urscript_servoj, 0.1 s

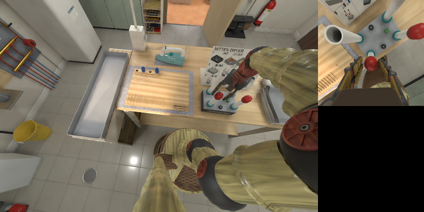R joints 26 -18 26 114 0 57 12, 370 -163 221, 0 0 -100, -61 -79 0, 57. Torso joints 216. Base. Camera 32 194 797, 38 2 -92, 6 -100 0
servoj([0.4494, -0.3116, 0.4619, 1.9936, -0.0019, 0.9993, 0.2069])
rq_move(146)
set_torso([0.216])
set_base([0.000, 0.000, 0.0000])

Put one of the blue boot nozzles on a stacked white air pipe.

servoj([0.4381, -0.3200, 0.4276, 1.9668, -0.0024, 1.0682, 0.2184])
rq_move(171)
set_base([0.000, 0.000, 0.0001])
